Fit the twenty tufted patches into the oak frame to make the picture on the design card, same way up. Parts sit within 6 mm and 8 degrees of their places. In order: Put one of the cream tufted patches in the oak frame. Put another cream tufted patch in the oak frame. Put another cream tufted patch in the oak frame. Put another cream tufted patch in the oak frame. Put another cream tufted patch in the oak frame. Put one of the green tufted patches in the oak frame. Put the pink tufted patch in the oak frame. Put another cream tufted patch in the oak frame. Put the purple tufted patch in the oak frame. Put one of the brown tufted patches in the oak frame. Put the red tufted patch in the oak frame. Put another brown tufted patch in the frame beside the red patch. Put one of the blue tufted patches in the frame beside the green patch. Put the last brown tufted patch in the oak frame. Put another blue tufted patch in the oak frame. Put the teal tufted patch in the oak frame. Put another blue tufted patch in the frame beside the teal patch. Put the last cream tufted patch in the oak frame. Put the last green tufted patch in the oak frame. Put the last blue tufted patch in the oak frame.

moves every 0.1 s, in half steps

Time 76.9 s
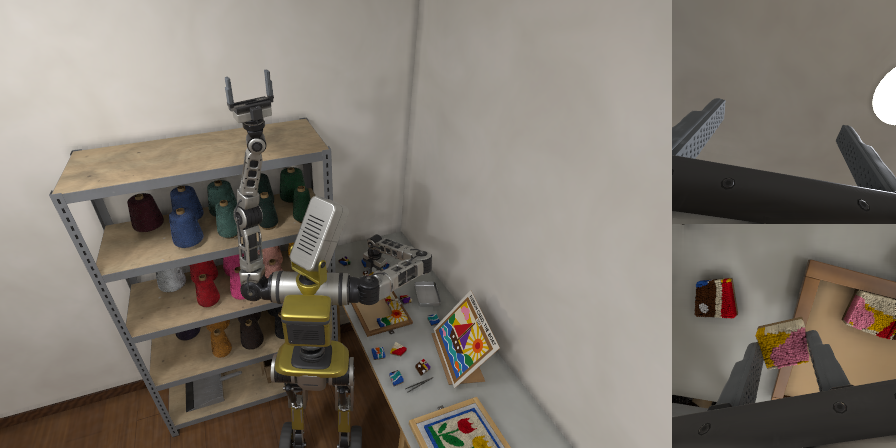C535 R544848625500600500565500424044e587778570 L437576547504400491415501447110e418700550

R565522457500562500500
R544526472500544500500
R524524485500528500500
R509514494498514498500
hold
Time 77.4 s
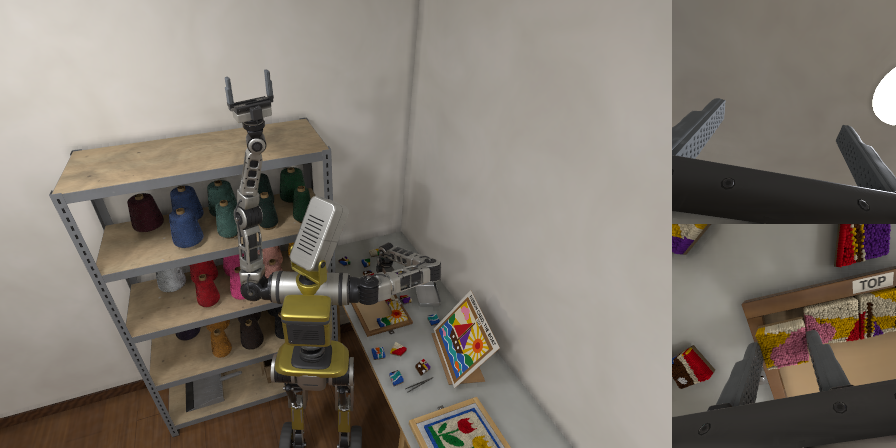C535 R554854618500600500533500405044e593779561 L437576547504400491415501447110e418700550

R498500500500500500500
R500500500
R500502500
R500512500502500502500
R500524498
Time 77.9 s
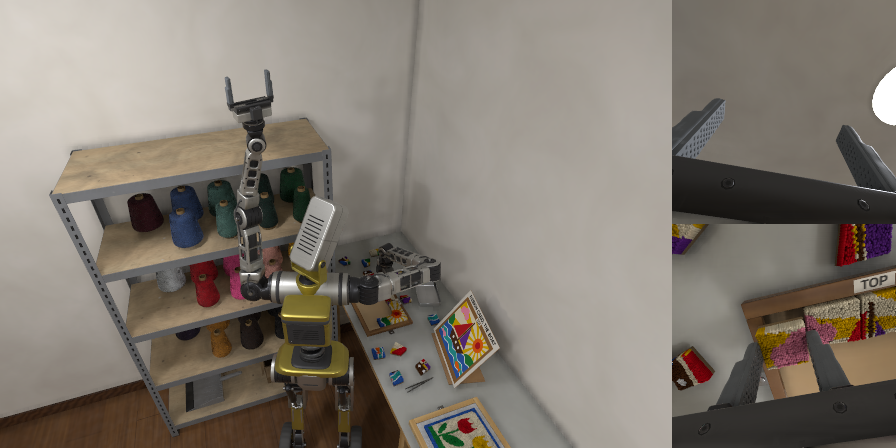C535 R554855619500600501532501405044e593779561 L437576547504400491415501447110e418700550

R501522496502502500500
R502516498500500498500
R504514499489500496500
R502514502480500493500
R500510502482500493500
